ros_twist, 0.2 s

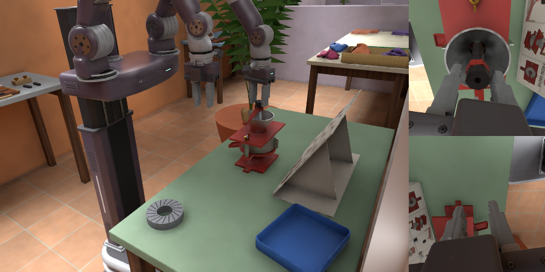R 396 -110 306, 1 0 -100, -100 -4 -1, 32. L 502 110 249, 1 0 -100, 93 -37 0, 42. Base. Camera 804 -874 622, -43 79 -44, 89 46 -4

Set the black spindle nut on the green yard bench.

right_twist: {linear: {x: 0.000, y: 0.000, z: 0.000}, angular: {x: 0.00, y: 0.00, z: 0.00}}
right_gripper: {position: 0.032}
left_twist: {linear: {x: 0.005, y: -0.001, z: 0.000}, angular: {x: 0.00, y: 0.00, z: -2.24}}
left_gripper: {position: 0.042}
cmd_vel: {linear: {x: 0.000, y: 0.000}, angular: {z: 0.00}}
